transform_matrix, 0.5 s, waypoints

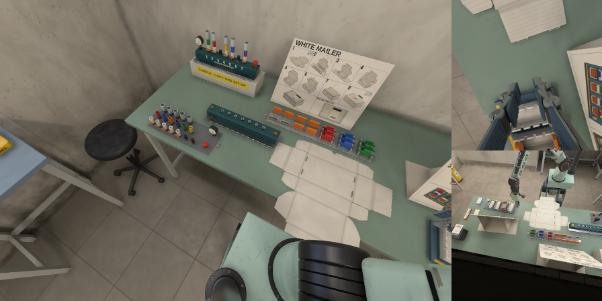R 398 -387 113, -1 0 -100, 100 -5 -1, 24. Base. Camera -21 168 702, 45 25 -86, 48 -88 0
matrix: 0.051 0.999 -0.009 0.398 0.999 -0.051 -0.001 -0.387 -0.001 -0.009 -1.000 0.113; gripper: 0.024
base: 0.000 0.000 0.000

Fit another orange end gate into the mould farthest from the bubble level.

matrix: 0.035 0.999 -0.006 0.477 0.999 -0.035 0.007 -0.208 0.007 -0.006 -1.000 0.113
